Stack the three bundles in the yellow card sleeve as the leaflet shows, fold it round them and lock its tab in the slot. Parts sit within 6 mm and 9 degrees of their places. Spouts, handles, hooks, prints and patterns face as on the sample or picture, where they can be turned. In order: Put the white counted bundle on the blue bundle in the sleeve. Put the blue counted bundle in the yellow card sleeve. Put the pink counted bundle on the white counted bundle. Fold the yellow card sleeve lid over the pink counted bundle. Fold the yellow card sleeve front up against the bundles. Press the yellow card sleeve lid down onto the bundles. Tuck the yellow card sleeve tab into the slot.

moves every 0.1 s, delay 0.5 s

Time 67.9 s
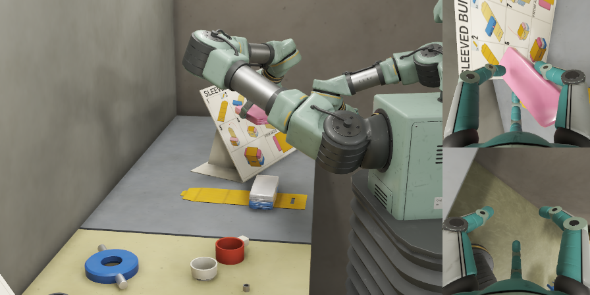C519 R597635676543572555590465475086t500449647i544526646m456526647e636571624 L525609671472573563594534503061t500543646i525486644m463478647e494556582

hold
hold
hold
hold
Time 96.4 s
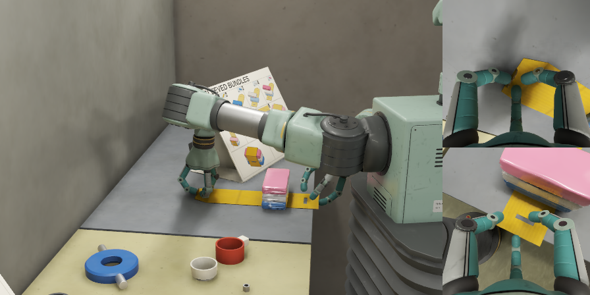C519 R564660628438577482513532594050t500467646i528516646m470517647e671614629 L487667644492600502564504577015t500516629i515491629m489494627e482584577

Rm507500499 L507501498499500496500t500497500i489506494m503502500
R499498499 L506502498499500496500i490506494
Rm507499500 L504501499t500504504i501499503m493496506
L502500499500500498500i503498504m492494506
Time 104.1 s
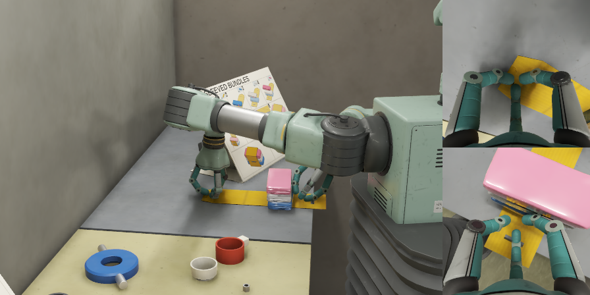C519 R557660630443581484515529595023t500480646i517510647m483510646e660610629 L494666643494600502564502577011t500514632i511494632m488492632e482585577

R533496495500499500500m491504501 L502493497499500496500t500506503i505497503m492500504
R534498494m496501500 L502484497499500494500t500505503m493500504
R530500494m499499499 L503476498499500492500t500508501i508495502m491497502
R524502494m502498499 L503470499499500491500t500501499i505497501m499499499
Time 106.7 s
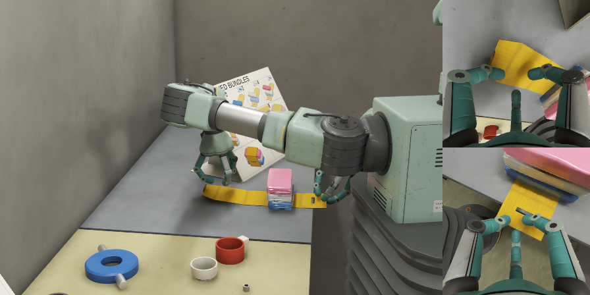C519 R572662629444581483514529595024t500480646i517510647m482510647e675611630 L502656641513599498563493578043t500530633i526485633m474485633e481583574

R494498499 L516502496t500505505i503498505m496498505
R496499500 L515502496t500501501i501499502m499499502
L514502497t500504504i503498505m497498505
L512502498t500502503i502499503m499499503
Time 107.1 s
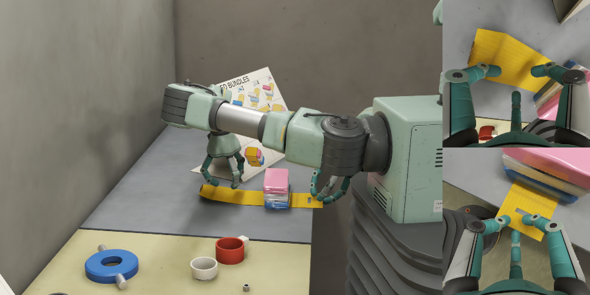C519 R569662629444581483514529595024t500480646i517510647m482510647e672611630 L507656641514599498563493577057t500536637i532482638m468482638e481583575

L511503498t500504503i503498503m497498503
Rm502500500 L509503498
L507502498
hold
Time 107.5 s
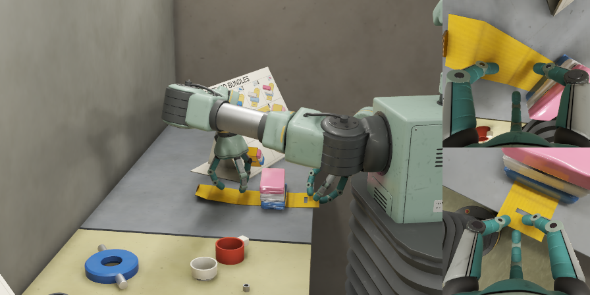C519 R567661630444581483514529595024t500480646i517510647m482511646e670611630 L512657640513599498563493577066t500541643i536480643m464479643e482583575

Rm502499500
hold
hold
L505502498
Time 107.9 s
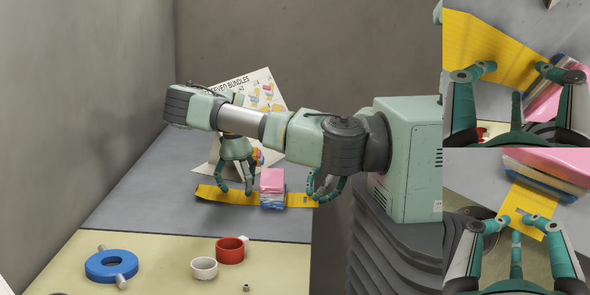C519 R566662630444581484514529595024t500480646i517510647m482510646e669611630 L516659639513599498563493577074t500544646i539477646m461477646e482584576

L509504497
L513505497
L514504497
L513501497
L511500497
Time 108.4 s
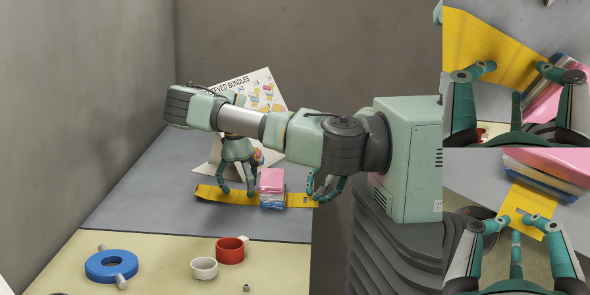C519 R566662630444581484514529595024t500480646i517510647m482510647e669611630 L516659639514599498563493577074t500545646i539477646m461477646e482584576

L510499498i500501500
L509499498
Rm503500499 L508499498i499501500
L507499498m500501500
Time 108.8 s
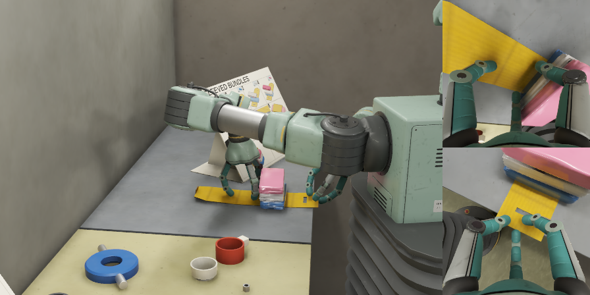C519 R566662630444581484514529595024t500480646i517510647m482510647e669611630 L520661639513599498563493577074t500545646i539477646m461477646e483585577

L506499498t500501501
hold
Rm502501500 Lm499501501
hold
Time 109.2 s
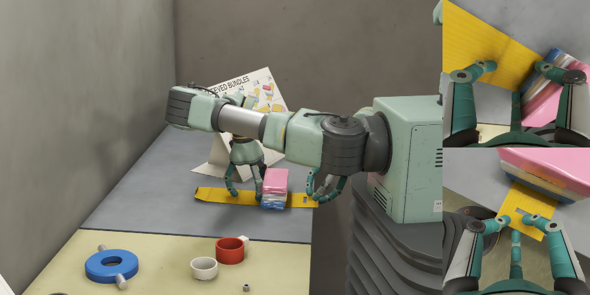C519 R566662630444581484514529595024t500480646i517510647m482510647e669611630 L522661638513599498563493577074t500545646i539477646m461477646e483585578

L500498499
L497497500m499501500
hold
hold
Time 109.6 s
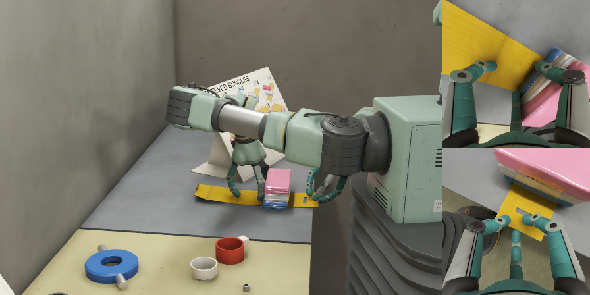C519 R566662630444581484514529595023t500480646i517510647m483510647e669611630 L524661638513599498563493577074t500545647i539478646m462477646e483585578

Rm502500499 Lt500500499
hold
Lm500499500
hold
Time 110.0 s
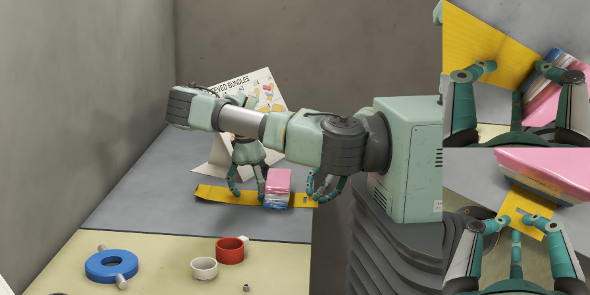C519 R566662630444581484514529595024t500480646i517510647m483510647e669611630 L523661638514599498563493577074t500545647i539478646m461478647e483585578

R502496499499500501500 L498497499t500498500i497502500m503501499
R504492499499499503500 L493495500t500493499i490505497m510505498
R501488499498499506500m501500500 L487491501t500497500i498501500m502501500
R494485499497500510500 L481488502t500492498i492504498m508505499e499492497
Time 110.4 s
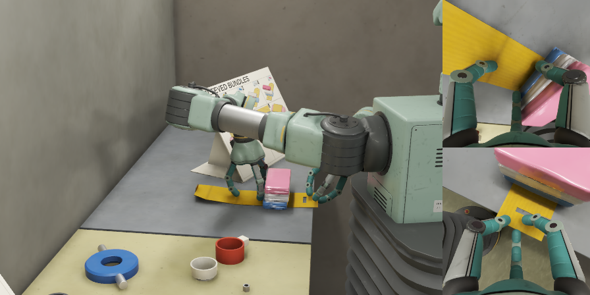C519 R566662630444581484514529595023t500480646i517510647m483510646e669611630 L523661638514599498563493577074t500545646i539478646m461478647e483585578

R484488499496500513500m499500500 L475486503t500499496i501499496m499499496
R474493500496500515500 L469485504t500499494i500500494m500500494
R471499500496500514500 L465485504t500500495i501499495m499499495
R473502501497500511500 L463487504t500496497i500501500m500501500
R480502501498500508500m501499500 L463490505t500491498i490506498m510506498
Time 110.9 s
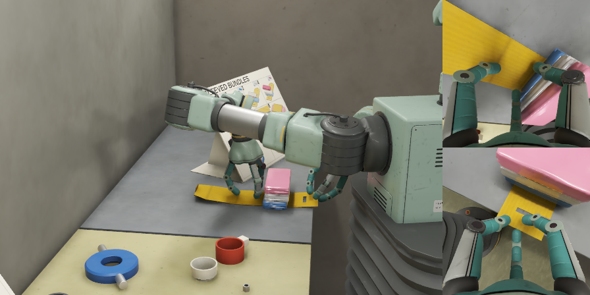C519 R567660630443580483514530594023t500480646i517510647m484510646e671611630 L522660638514599498563493577063t500541646i533481645m466480646e483585577

R487500501m502499500 L463493505t500501500i498501496m502501496
R492499500 L464496504t500500496i500500494m500500494
R495498500 L465498504t500500496i502499495m498499495
R498498499t500499500i501500500m501500499 L466500504499499500500t500498496i500500497m501500496
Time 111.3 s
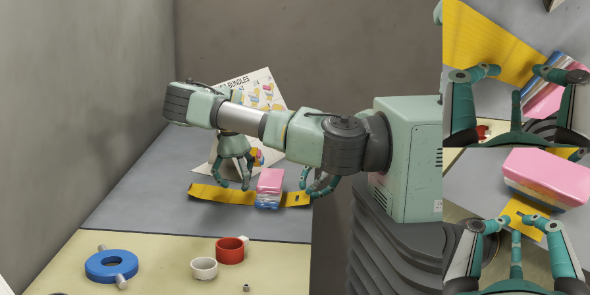C519 R560657630431570479508536593024t500480646i517510647m482511647e669617628 L512656640514599498563493577059t500538640i532481640m468481641e482582575

R503498499 L468503504499499498500t500498498i499501499m501501499
R507497497t500497500i503501500m499502499 L473508503499500496500t500496500i493504497m507504497
R509496497499501501500 L481515502500500494500t500499499i500500499m500500499
R510493495497502502500t500495501i504503500m495503500 L488519501500500495500t500501499
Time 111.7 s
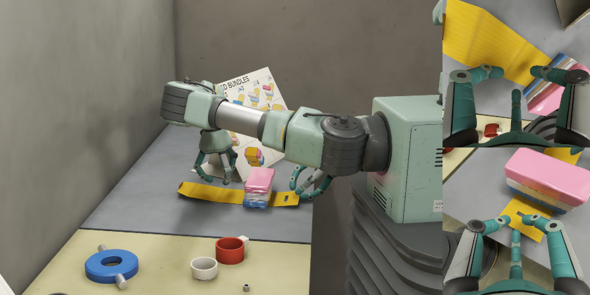C519 R554658630427565478506538592024t500480646i517510647m482510647e666621627 L500654642514599498563493577050t500535638i528484636m472484637e481581574

R510490494495503503500i503502500m496502500 L495520500500500495500
R510488494494504504500t500495500i505503500m494503500 L499518499499500496500
R510487493493504505500 L502515499
R509487493492504505500t500494500i505503500m495503501 L503510499500500498500
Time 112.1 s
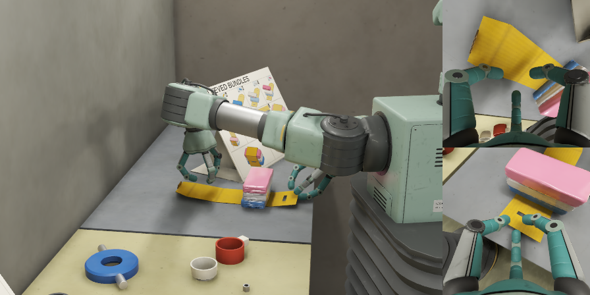C519 R554658630427564478506538592026t500479646i518510647m482510646e666621627 L490655643516599497562492578046t500531634i526485633m473485633e482583575

R507487493492504505500t500496500 L502506499
R505488494492505504500t500495500i505503500m495503500
R503490493491505504500
R503490494491505503500t500495500i505503500m495503500
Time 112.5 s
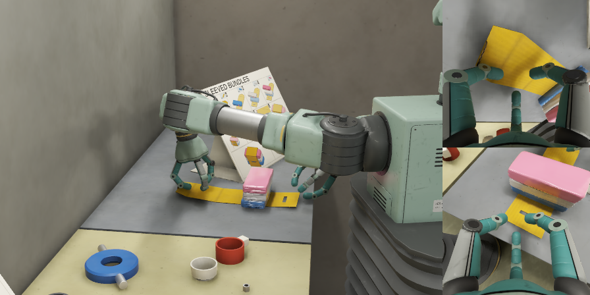C519 R556655629425562477507542590036t500474647i523513647m477513646e670622627 L486661644522598497562489578048t500532633i527484632m472484633e482587577

R502491494491504503500t500496500
R502491494491505503500t500494500i505503500m495502500
R502491494490505503500t500496500i503502500
R502491494490505503500t500495500i504503500m495503500
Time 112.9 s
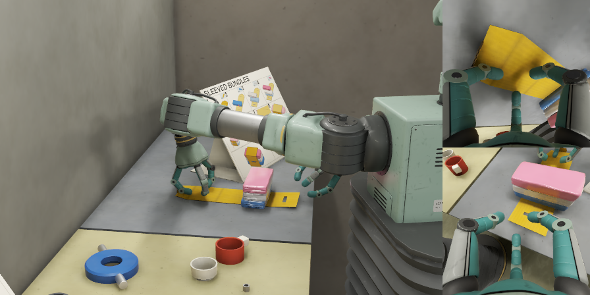C519 R558652627421556476509550586048t500468647i528516647m472516647e674624626 L487664644523597496562488578048t500532633i528484632m472484633e483589578

R502491495490505503500i503502500m497502500
R502493495490504502500t500495500i505503500m495503500
R502493495490504502500
R501494494491504502500t500494500i506503500m495503500
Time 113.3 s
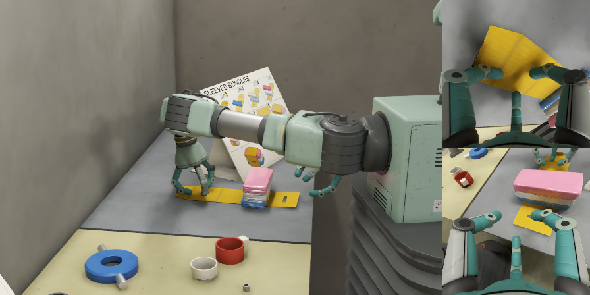C519 R559649626418551475512558580059t500462647i533519647m467519647e676627624 L487664644524597497562488578048t500532633i528484632m472484633e483589578

R499495494491504502500i504502500
R497495494491504502500t500494500i506503500m494503500
R494495495491504501500
R492495495492503501500t500495500i504503500m496503500
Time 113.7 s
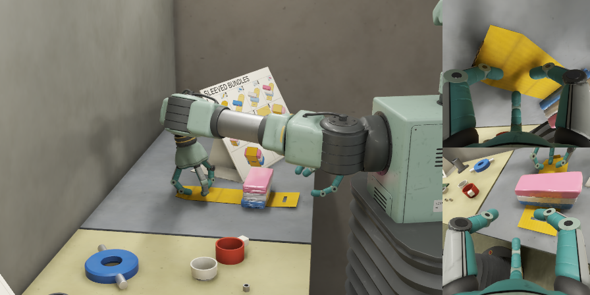C519 R559647624415545474514567573070t500457647i537522647m463521647e677629623 L487664644524597496562488578048t500532633i528484632m472484633e483589578

R490496496493503501500
R488497498495502501500i502501500m498501500
R486498499496502501500
R484499500497501501500
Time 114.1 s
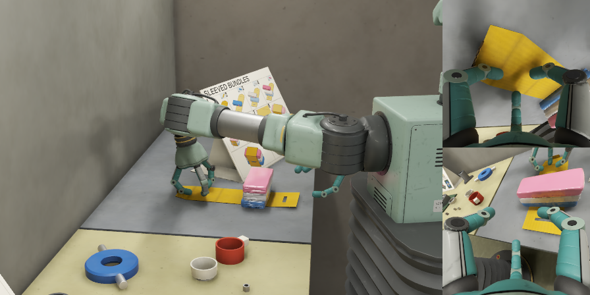C519 R559645623413541474516575565082t500450647i543525647m457524647e678632622 L487664644524597496562488578048t500532633i528484632m472484633e483589578

R483501501
R485501501499500501500
R490500501
hold
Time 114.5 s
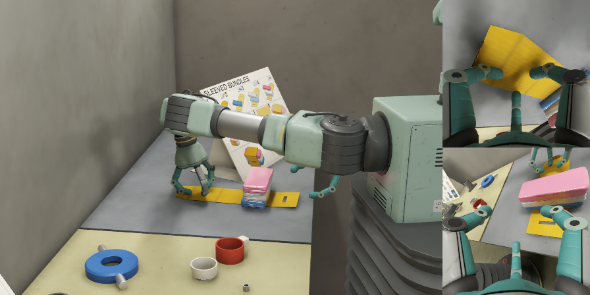C519 R555644622411538473517580558092t500446647i546527647m454527647e675633621 L487664644524597496561488578048t500532633i528484632m472484633e483589578

hold
Li500500501
hold
L502497498
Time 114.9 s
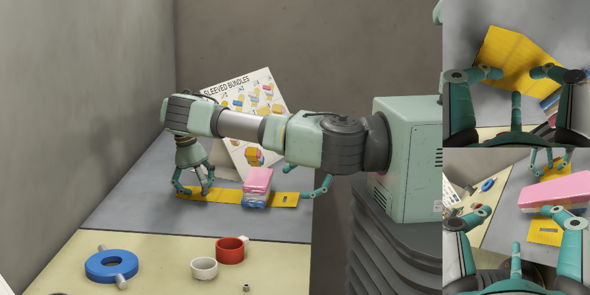C519 R551644623411537473517581556092t500446647i547527647m453527647e670634621 L487664644523597496562488578048t500532633i528484632m472484633e483589578

L504494498500503501500
L507488497500505502500
L506479499501505504500
L502471501501503505500
L488471504501501506500
L473477508501500506500
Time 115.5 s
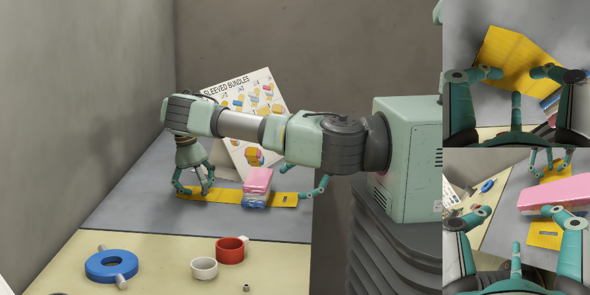C519 R549645623411536473516582555092t500446647i547527647m453527647e669634621 L487664644523597497562488578048t500532633i528484633m472484633e483589578

L464489511
R501499499 L463500511
L473511507500500500500
L484518503500500499500
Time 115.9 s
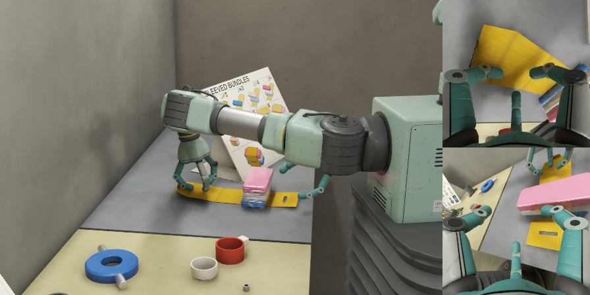C519 R549645623411536473516582555092t500446647i547527647m453527647e669634621 L488660644520598496565489575048t500532633i528484633m472484633e482586577

L495518500500500498500
L501515499500500498500
L503509499
hold
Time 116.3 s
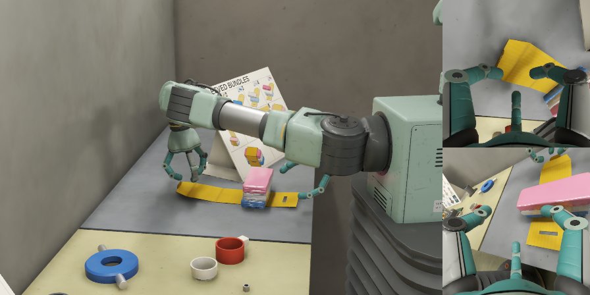C519 R549645623411536473516582555092t500446647i547527647m453527647e669634621 L479655647516599497566492575048t500532633i528484633m472484633e485584580

hold
L502499498500500500500
hold
hold
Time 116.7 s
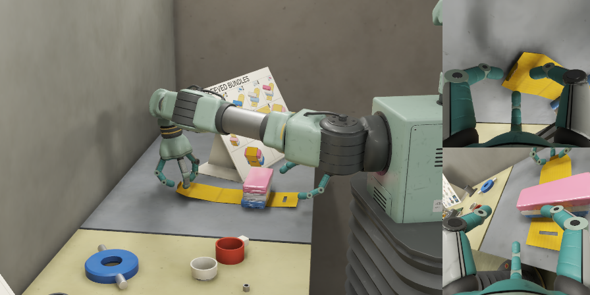C519 R549645623411536473516582555092t500446647i547527647m453527647e669634621 L474661648518598496566491575048t500532633i528484633m472484633e487589584

hold
hold
L502497498
hold
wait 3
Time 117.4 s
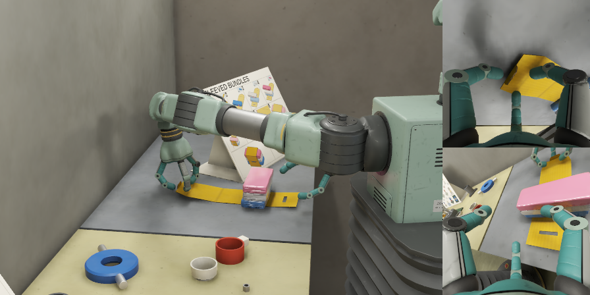C519 R549645623411536473516582555092t500446647i547527647m453527647e669634621 L475662648518598496566491575048t500532633i528484633m472484633e487590585

L505498499500502500500
L508498500500503500500
L510498500
L511498499500502500500
L512498497
L514498494
L518499492i500500499
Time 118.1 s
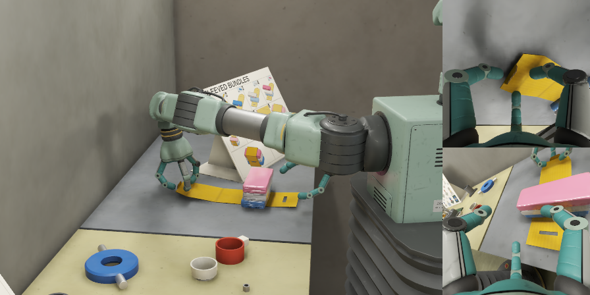C519 R549645623411536473516582555092t500446647i547527647m453527647e669634621 L475662648518598496566491575048t500532633i528484633m472484633e487590584

L520499490i499500499
L522498488
L522498488
L520498488
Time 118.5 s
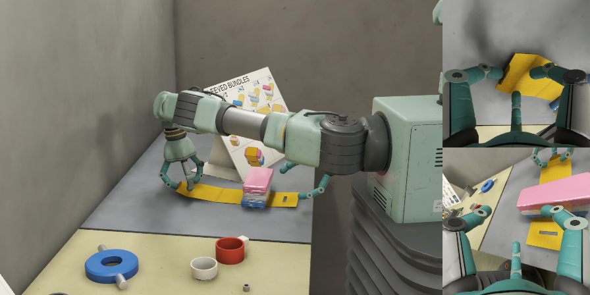C519 R549645623411536473516582555092t500446647i547527647m453527647e669634621 L477662648518598496568491573048t500532633i528484633m472484633e487589584

L518498489
L515498491i498501499
L511498493i498502499
L508498496
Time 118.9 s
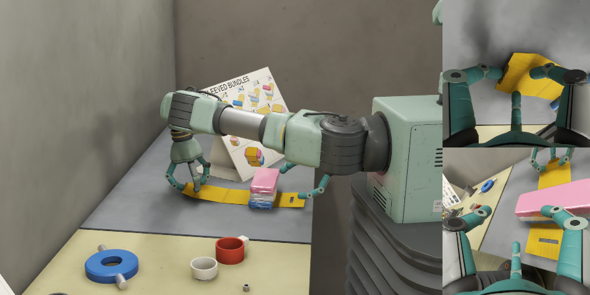C519 R549645623411536473516582555092t500446647i547527647m453527647e669634621 L482662646518598496568491573049t500532633i529483633m472484633e484588580

hold
L501499499
L498501499i499501500
L494504500
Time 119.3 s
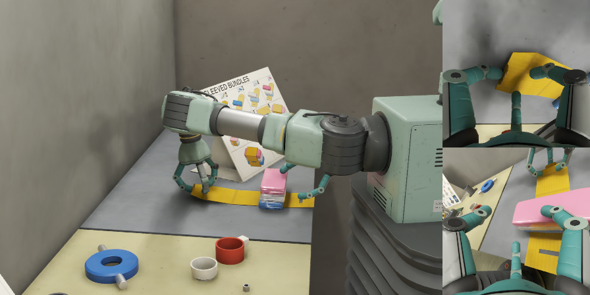C519 R549645623411536473516582555092t500446647i547527647m453527647e669634621 L488662643518598496568491573049t500532633i528483633m472484633e482587576

L492505500i501499501
L493504500
hold
hold
